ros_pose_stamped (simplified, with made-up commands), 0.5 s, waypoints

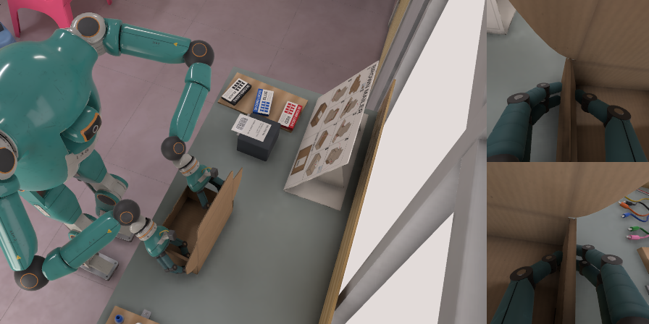R 560 -215 32, 77 -13 -62, 2 -98 22, 4, tips 0 -14 146, 12 9 145, -12 5 144. L 579 7 35, 72 -15 -68, -10 -99 12, 16, tips 0 17 144, 12 -15 145, -12 -17 145. Base. Camera 813 -632 1358, -14 52 -84, 93 36 6
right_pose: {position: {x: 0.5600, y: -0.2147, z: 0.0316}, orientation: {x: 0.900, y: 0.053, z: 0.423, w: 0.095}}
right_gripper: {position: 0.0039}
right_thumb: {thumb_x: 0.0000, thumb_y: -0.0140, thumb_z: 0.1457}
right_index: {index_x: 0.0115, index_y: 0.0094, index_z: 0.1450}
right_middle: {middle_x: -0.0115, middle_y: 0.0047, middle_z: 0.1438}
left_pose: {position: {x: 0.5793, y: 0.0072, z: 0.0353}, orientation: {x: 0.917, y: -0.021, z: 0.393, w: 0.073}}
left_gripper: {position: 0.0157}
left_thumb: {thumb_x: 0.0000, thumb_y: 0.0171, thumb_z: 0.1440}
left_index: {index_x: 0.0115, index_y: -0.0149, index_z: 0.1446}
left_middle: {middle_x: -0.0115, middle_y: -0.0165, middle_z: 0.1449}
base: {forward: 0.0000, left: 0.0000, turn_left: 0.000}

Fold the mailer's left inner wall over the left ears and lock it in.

right_pose: {position: {x: 0.5599, y: -0.2148, z: 0.0288}, orientation: {x: 0.897, y: 0.055, z: 0.427, w: 0.100}}
right_gripper: {position: 0.0000}
right_thumb: {thumb_x: 0.0000, thumb_y: 0.0122, thumb_z: 0.1316}
right_index: {index_x: 0.0115, index_y: -0.0088, index_z: 0.1370}
right_middle: {middle_x: -0.0115, middle_y: -0.0073, middle_z: 0.1378}
left_pose: {position: {x: 0.5797, y: 0.0113, z: 0.0331}, orientation: {x: 0.917, y: -0.042, z: 0.396, w: 0.013}}
left_gripper: {position: 0.0015}
left_thumb: {thumb_x: 0.0000, thumb_y: 0.0058, thumb_z: 0.1401}
left_index: {index_x: 0.0115, index_y: -0.0093, index_z: 0.1428}
left_middle: {middle_x: -0.0115, middle_y: -0.0080, middle_z: 0.1420}
base: {forward: 0.0000, left: -0.0001, turn_left: 0.000}
